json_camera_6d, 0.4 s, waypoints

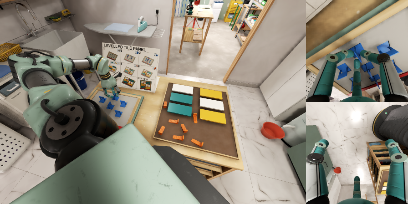R 555 417 137, 0 64 76, -65 -58 49, 142, tips 0 -82 147, 71 41 147, -71 41 147. L -263 -49 808, 7 65 76, 97 14 -21, 19, tips 0 18 147, 15 -9 146, -15 -9 147. Base. Head 50 50. Camera 642, 0 -64 -77
{"right": {"position": [0.555, 0.417, 0.137], "rotation": [-0.761, 0.496, -0.418, -0.649, -0.582, 0.490], "gripper": 0.142, "thumb": [0.000, -0.082, 0.147], "index": [0.071, 0.041, 0.147], "middle": [-0.071, 0.041, 0.147]}, "left": {"position": [-0.263, -0.049, 0.808], "rotation": [0.240, -0.745, 0.622, 0.968, 0.140, -0.206], "gripper": 0.019, "thumb": [0.000, 0.018, 0.147], "index": [0.015, -0.009, 0.146], "middle": [-0.015, -0.009, 0.147]}, "base": [0.000, 0.000, 0.000], "head": [0.865, 0.870]}

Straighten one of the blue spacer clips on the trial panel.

{"right": {"position": [0.555, 0.417, 0.137], "rotation": [-0.761, 0.496, -0.419, -0.649, -0.583, 0.489], "gripper": 0.142, "thumb": [0.000, -0.082, 0.147], "index": [0.071, 0.041, 0.147], "middle": [-0.071, 0.041, 0.147]}, "left": {"position": [-0.277, -0.056, 0.779], "rotation": [0.032, -0.757, 0.653, 0.997, -0.021, -0.072], "gripper": 0.019, "thumb": [0.000, 0.019, 0.147], "index": [0.015, -0.009, 0.146], "middle": [-0.015, -0.009, 0.146]}, "base": [0.000, 0.000, 0.000], "head": [0.862, 0.870]}
